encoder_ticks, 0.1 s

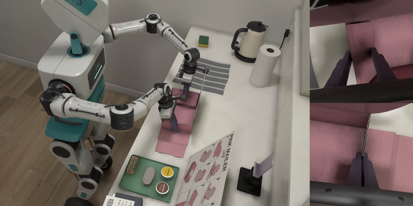R joints 100 13 -110 91 79 -69 84, 538 -27 18, 35 -1 -94, -5 -100 0, 2. L joints 98 33 -101 76 102 -81 39, 550 182 47, 0 -9 -100, -5 -99 9, 47. Torso joints 388. Base. Camera 586 -985 1179, -12 68 -72, 98 21 4
3191,2200,797,3081,2949,1263,3002,2,3158,2424,895,2917,3210,1125,2490,47,388,0,0,2048

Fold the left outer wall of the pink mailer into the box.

3175,2194,788,3068,2944,1273,3002,0,3155,2419,894,2906,3210,1123,2484,47,387,0,0,2048
